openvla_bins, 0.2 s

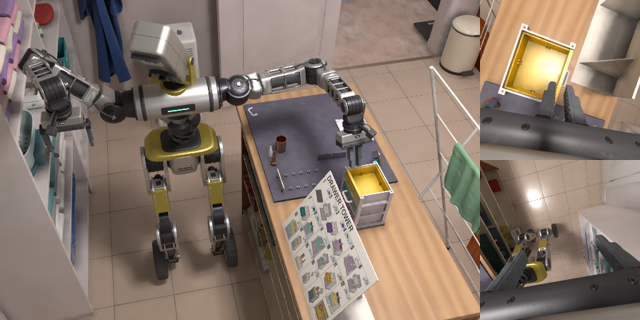R -503 -47 1547, 1 69 73, -98 15 -13, 110. L 392 11 1768, 13 90 42, -94 24 -22, 15. Base. Camera 1547, -1 -69 -73

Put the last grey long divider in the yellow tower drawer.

128 128 128 128 128 128 255 126 114 160 140 92 99 34 128 128 128
